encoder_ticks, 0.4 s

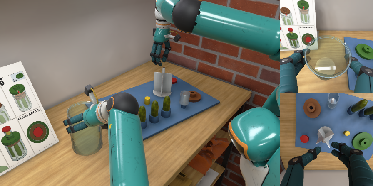R joints 109 15 118 80 -103 -83 -139, 470 -489 173, -1 0 -100, 36 93 -1, 26, tips 0 -22 146, 12 21 147, -12 21 147. L joints 60 23 -45 94 25 -65 128, 601 -50 147, 70 -40 -59, -49 -87 1, 91, tips 0 57 145, 12 -50 147, -12 -51 146. Torso joints 486. Base. Camera 265 471 609, 25 -81 -53, -95 -31 2
3291,2219,3386,2953,876,1109,467,26,0,-22,146,12,21,147,-12,21,147,2732,2307,1541,3115,2333,1310,3503,91,0,57,145,12,-50,147,-12,-51,146,486,0,0,2048

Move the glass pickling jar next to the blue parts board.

3290,2218,3387,2954,877,1110,467,26,0,-22,146,12,21,147,-12,21,147,2732,2355,1513,3210,2499,1332,3381,76,0,25,144,12,-24,144,-12,-25,144,487,0,0,2048
